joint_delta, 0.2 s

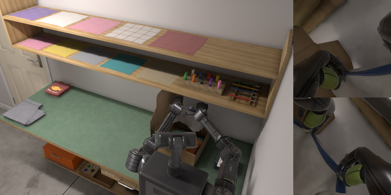R joints 85 -3 -72 59 24 -56 44, 700 109 290, 52 1 -85, 79 38 49, 0, tips 18 45 122, 21 61 125, 4 57 124, -12 55 122, -27 56 109. L joints 53 12 -15 89 -9 -76 34, 697 254 294, 53 9 -84, -78 -35 -53, 1, tips 14 -43 122, 21 -58 124, 4 -59 124, -13 -55 121, -28 -57 109. Torso joints 438. Base. Camera -667 -257 1384, 70 41 -58, 51 -86 0

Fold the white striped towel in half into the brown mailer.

R514488456450522547518500t499510495i499489496m500497499r501501500 L500497497465493535509499t504488495i499508497m500503499r500499500l500499500 B500500500
